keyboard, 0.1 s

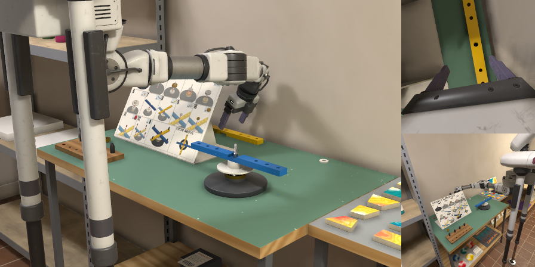R 101 541 1918, -34 87 37, 73 -1 69, 92. Base. Camera 603, 0 29 96, 100 2 0

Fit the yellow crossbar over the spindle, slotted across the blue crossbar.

> a1 f3 w3 x1
